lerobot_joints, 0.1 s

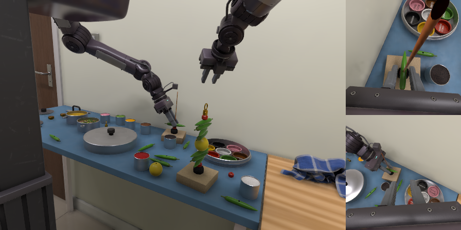R joints 31 80 -55 127 -31 -14 74, 453 -181 1121, 50 48 -72, 69 -72 0, 29. L joints 39 24 -71 69 -37 -13 38, 513 -7 899, 23 -53 -82, -92 -39 0, 25. Torso joints 946. Base. Camera -233 -510 1188, 79 55 -27, 59 -81 7
{"right_j1.pos": 31.0, "right_j2.pos": 79.8, "right_j3.pos": -54.8, "right_j4.pos": 127.3, "right_j5.pos": -31.0, "right_j6.pos": -13.8, "right_j7.pos": 73.5, "right_grip.pos": 26, "left_j1.pos": 39.2, "left_j2.pos": 24.4, "left_j3.pos": -70.9, "left_j4.pos": 69.3, "left_j5.pos": -36.8, "left_j6.pos": -13.3, "left_j7.pos": 38.0, "left_grip.pos": 23, "t1.pos": 945.7, "forward.pos": 0.0, "left.pos": 0.0, "turn_left.pos": 0.0}

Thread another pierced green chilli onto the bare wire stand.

{"right_j1.pos": 31.0, "right_j2.pos": 79.8, "right_j3.pos": -54.8, "right_j4.pos": 127.3, "right_j5.pos": -31.0, "right_j6.pos": -13.8, "right_j7.pos": 73.5, "right_grip.pos": 26, "left_j1.pos": 39.1, "left_j2.pos": 24.8, "left_j3.pos": -70.8, "left_j4.pos": 70.1, "left_j5.pos": -36.9, "left_j6.pos": -13.5, "left_j7.pos": 38.2, "left_grip.pos": 23, "t1.pos": 945.7, "forward.pos": 0.1, "left.pos": 0.0, "turn_left.pos": 0.0}
